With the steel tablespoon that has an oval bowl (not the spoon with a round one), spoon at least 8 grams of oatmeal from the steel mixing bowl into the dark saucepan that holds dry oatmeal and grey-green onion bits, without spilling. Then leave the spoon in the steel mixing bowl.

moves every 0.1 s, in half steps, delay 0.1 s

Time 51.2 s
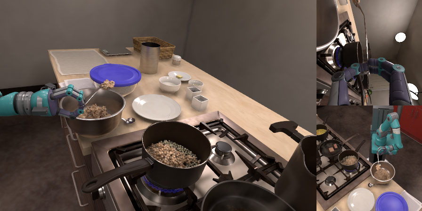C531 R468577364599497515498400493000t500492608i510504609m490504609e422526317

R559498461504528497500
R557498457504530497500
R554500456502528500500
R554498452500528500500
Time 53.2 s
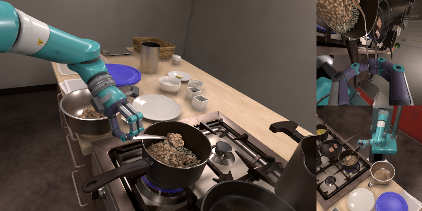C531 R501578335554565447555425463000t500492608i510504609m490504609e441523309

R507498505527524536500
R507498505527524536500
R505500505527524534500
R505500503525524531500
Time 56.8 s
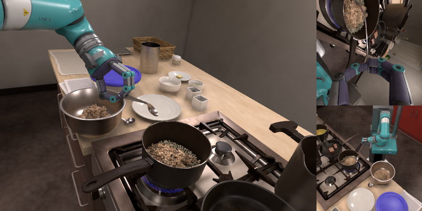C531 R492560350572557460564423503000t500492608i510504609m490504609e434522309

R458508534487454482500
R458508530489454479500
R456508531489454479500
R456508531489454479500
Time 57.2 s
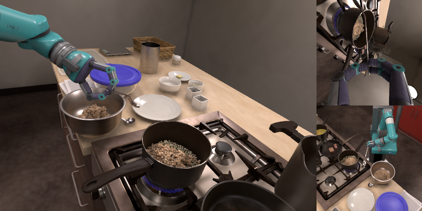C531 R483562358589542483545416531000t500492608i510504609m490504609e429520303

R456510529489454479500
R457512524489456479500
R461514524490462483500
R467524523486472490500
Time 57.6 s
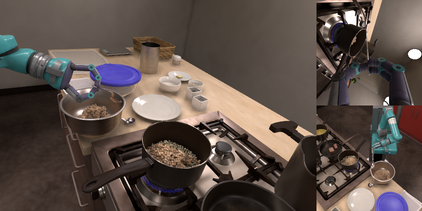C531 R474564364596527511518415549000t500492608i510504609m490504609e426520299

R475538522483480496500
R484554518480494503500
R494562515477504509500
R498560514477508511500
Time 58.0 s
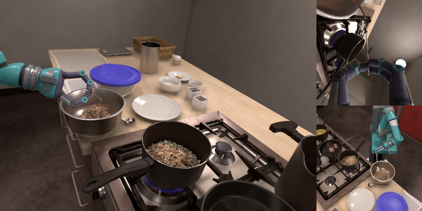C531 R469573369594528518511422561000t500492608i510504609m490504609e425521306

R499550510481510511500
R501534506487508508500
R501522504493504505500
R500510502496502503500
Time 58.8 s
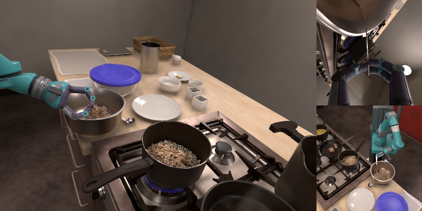C531 R469584371593536507521432570000t500492608i510504609m490504609e424524314

hold
R501506504
R501514508
R500520516
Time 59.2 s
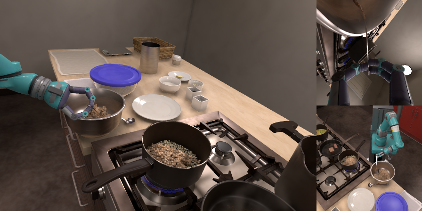C531 R469585372593536507521432570000t500492608i510504609m490504609e424525315

R502524526500502502500
R501522534501506504500
R501514538501508506500
R502508540501508506500
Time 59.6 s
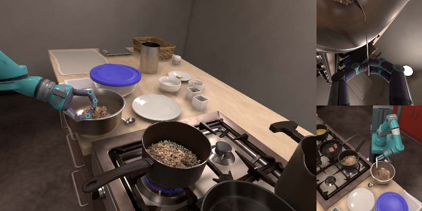C531 R469589377592538505525432569000t500492608i510504609m490504609e424529323

R502504540503508506500
R501502538504502501500
R501498534508494497500
R501496524509486491500
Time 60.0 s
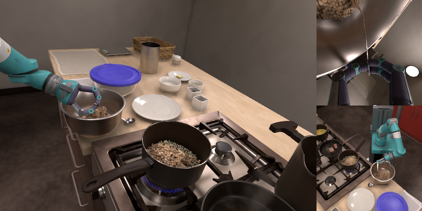C531 R469590386592540502529432567000t500492608i510504609m490504609e424533329

R502494516510480484500
R501492510514478482500
R501490504516480482500
R501488496518482483500
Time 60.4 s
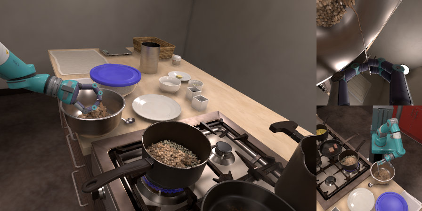C531 R470588389594527520509423563000t500492608i510503609m490506610e423531327

R501488492520484483500t500514490i500489492m500486491
R500488488524486484500
R500488486527488488500
R499490482529494490500
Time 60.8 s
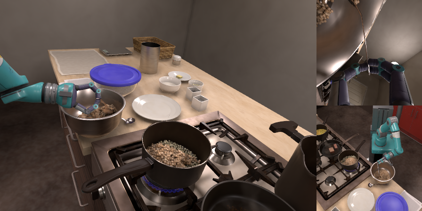C531 R470585387594514532495415552000t500492608i510504609m490504610e423529324

R499490478529498494500
R497494478530500498500
R495496477531502502500
R493498477531504506500
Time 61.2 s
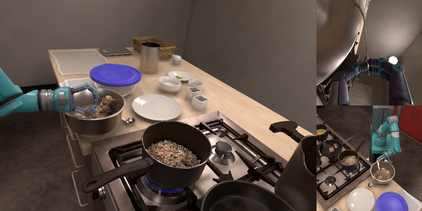C531 R469583383593503536491406532000t500492608i510504609m490504609e422529323

R492498475531504508500
R492494471530504510500
R491490467526504510500
R487480466521504507500
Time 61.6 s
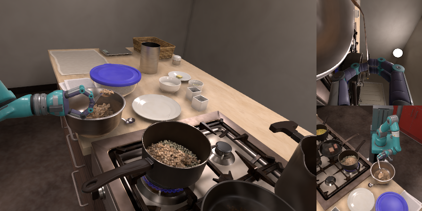C531 R467582377594501534498401510000t500492608i510504609m490504609e421527320

R483476466515502504500
R484478474508502501500
R490480483504502499500
R503476493502500500500
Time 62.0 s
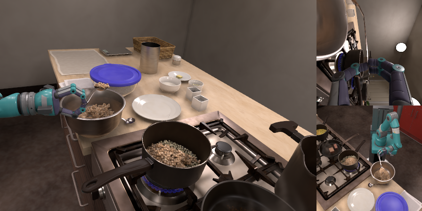C531 R464578371594500533500400501000t500492608i510504609m490504609e421524314

R512474498502500500500
R502498498
R486524500
R494506503
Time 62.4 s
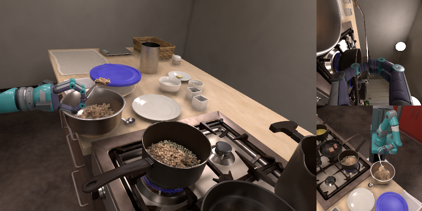C531 R464576370595500533500400500000t500492608i510504609m490504609e421524313

R512478500
R510488497
R492516499
R486520504
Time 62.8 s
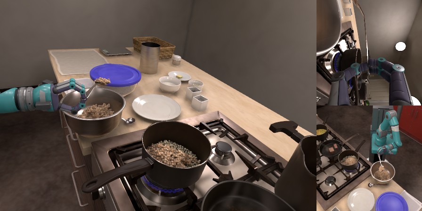C531 R464576370595500533500400500000t500492608i510504609m490504609e421524313

hold
hold
hold
R500500500
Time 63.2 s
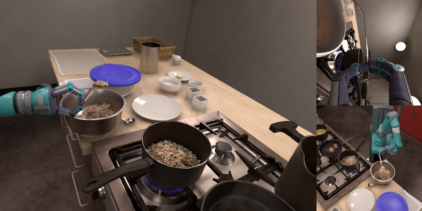C531 R463577370595500533500400500000t500492608i510504609m490504609e420524314

hold
hold
R504500499
R508500497502504500500
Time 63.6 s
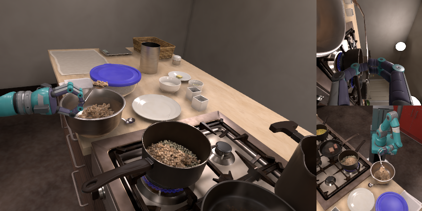C531 R463577370595500533500400500000t500492608i510504609m490504609e421524314

R513500492504508499500
R518500487506510499500
R528498482506514499500
R535498477508518499500
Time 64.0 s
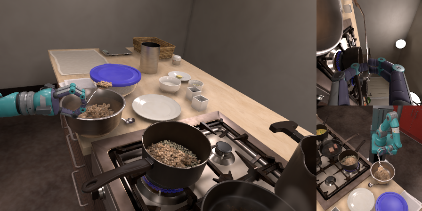C531 R467577368596499527499400497000t500492608i510504609m490504609e422525315

R542500472508522499500
R546500467508526499500t500514489i500490493
R549498463506528499500
R549498459504528499500
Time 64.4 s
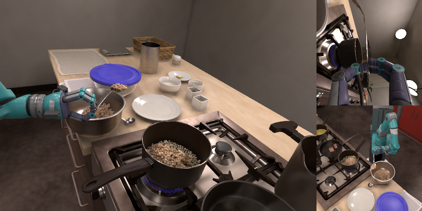C531 R476577361599497510498400492000t500492608i510504609m490504609e425525317

R546498457504528499500
R546498455502528500500
R544500455500530500500
R542498454500530500500
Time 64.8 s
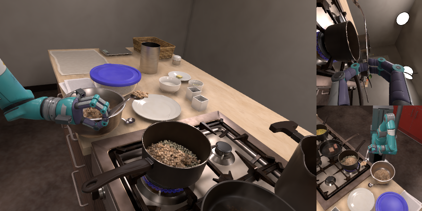C531 R486577351599497489496400491000t500492608i510504609m490504609e430526318

R540498452498528500500
R537498450498528502500
R534498455499528506500
R529498461500524512500
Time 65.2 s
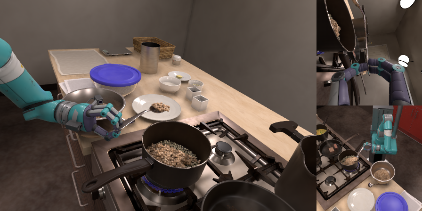C531 R495576339594499465496400494000t500492608i510504609m490504609e434526318

R524500470501522518500
R519500477503520524500
R514500486505516532500
R511498492508514539500
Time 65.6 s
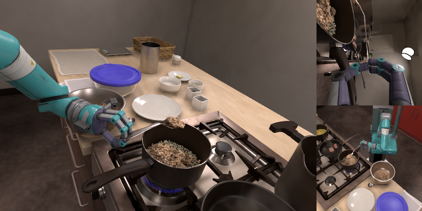C531 R499577334588512453510401492000t500492608i510504609m490504609e437524313

R508498499512516543500
R507500505516516544500
R505500507520516544500
R505498507522518541500
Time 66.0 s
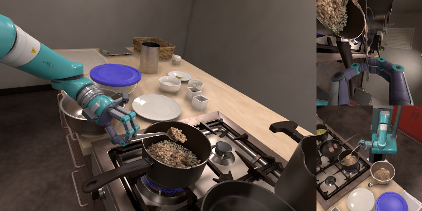C531 R501577334573543447539410480000t500492608i510504609m490504609e438523309

R505498507524520541500
R505498505526522539500
R505498505527524536500
R505498505527524536500
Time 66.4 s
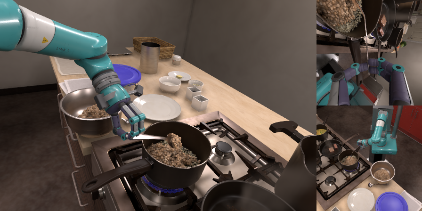C531 R501577335547571448558431457000t500492608i510504609m490504609e443524309

R507500505527524536500
R507500503527524534500
R505500503525522531500
R505498503522520527500
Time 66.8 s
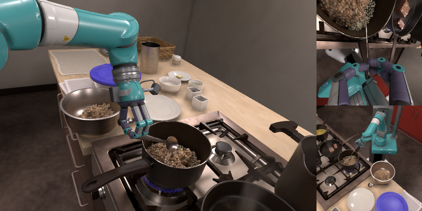C531 R502578336517590459563458434000t500492608i510504609m490504609e450526310

R504500501517516522500
R502500502512512516500
R500500500508508511500
R500500500505506507500
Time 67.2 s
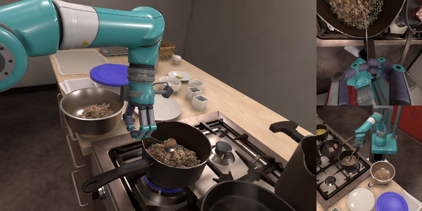C531 R502578337499595469560476424000t500492608i510504609m490504609e455527310

R502500500
hold
R500500500500500500500
hold
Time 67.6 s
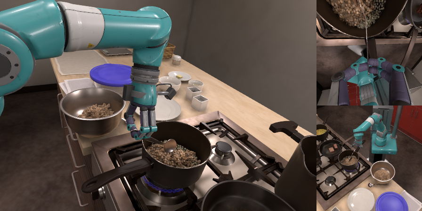C531 R502578337496595471559478422000t500492608i510504609m490504609e455528310

hold
hold
hold
hold
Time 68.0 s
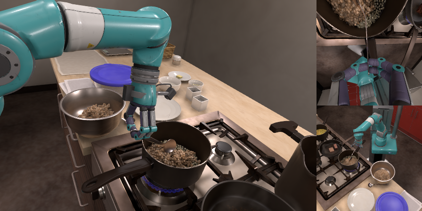C531 R502578337496596471559479422000t500492608i510504609m490504609e455528310

hold
hold
hold
hold
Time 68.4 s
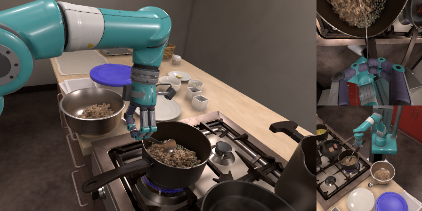C531 R502578337496595471559478422000t500492608i510504609m490504609e455528310

hold
hold
hold
hold
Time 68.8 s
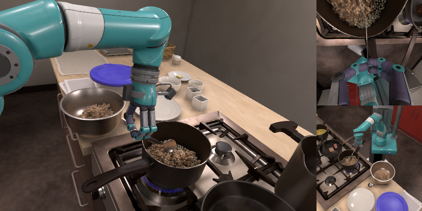C531 R502578337496595471559478422000t500492608i510504609m490504609e455528310

hold
hold
hold
hold
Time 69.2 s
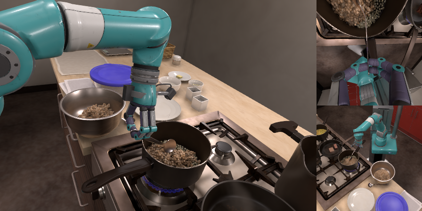C531 R502578337496595471559478422000t500492608i510504609m490504609e455528310

hold
hold
hold
Ri500490494m500488491
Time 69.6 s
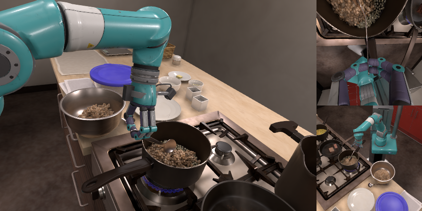C531 R502578337496595471559478422000t500492608i510504609m490504609e455528310

hold
hold
hold
hold
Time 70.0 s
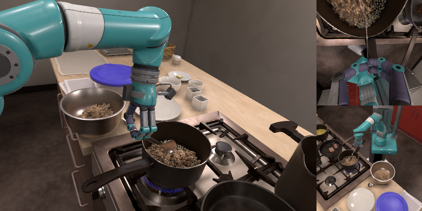C531 R502578337496596471559478422000t500492608i510504609m490504609e455528310

hold
hold
hold
hold
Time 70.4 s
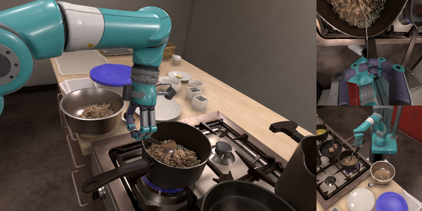C531 R502578337496596471559478422000t500492608i510504609m490504609e455528310

hold
hold
hold
hold
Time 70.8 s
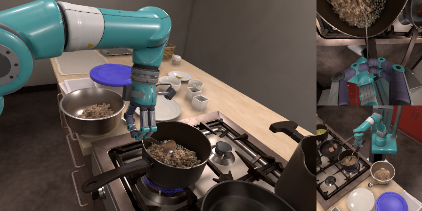C531 R502578337496596471559478422000t500492608i510504609m490504609e455528310

hold
hold
hold
R500492500497496496500
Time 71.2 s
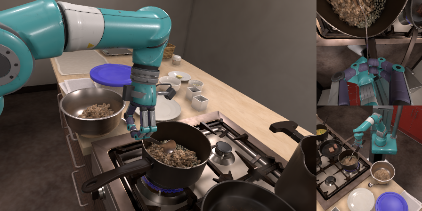C531 R502578337496596471559478422000t500492608i510504609m490504609e455528310

R500482502493492493500
R500468502484486488500
R500454500477480483500
R498442502470474476500
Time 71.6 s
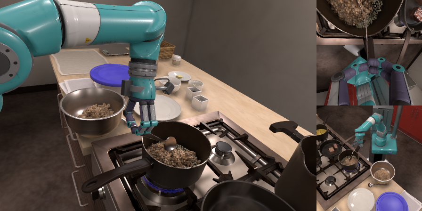C531 R502571337507592461564466431000t500492608i510504609m490504609e453528312

R495438505468468472500
R488448514468464474500
R479462521470460476500
R470480531476456477500
